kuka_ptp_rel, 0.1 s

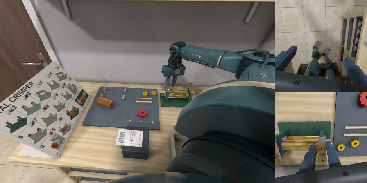R joints 42 83 -49 80 -94 83 -151, 389 -578 154, 0 0 -100, 55 83 0, 24. L joints 101 77 -87 121 -81 100 -105, 360 329 298, 0 0 -100, 49 -87 0, 110. Torso joints 507. Base. Head -42 41. Camera 92 -56 594, 56 -51 -66, -67 -74 0

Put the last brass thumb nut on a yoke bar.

R: PTP_REL {A1 -0.07, A2 -0.31, A3 -0.05, A4 -0.23, A5 -0.22, A6 -0.17, A7 -3.60}
R: GRIP(0.2)
